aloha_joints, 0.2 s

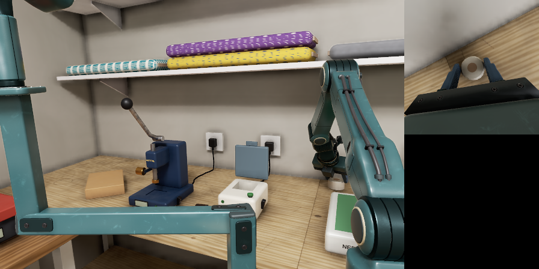R joints 16 50 89 22 3 24, 598 -275 903, 45 -51 -73, -75 -66 0, 54. Camera -358 304 1288, 98 -9 -20, -10 -99 -4
[0.272, 0.868, 1.553, 0.381, 0.053, 0.424, 0.49]

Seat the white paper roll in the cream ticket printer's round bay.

[0.273, 0.866, 1.552, 0.380, 0.056, 0.423, 0.46]
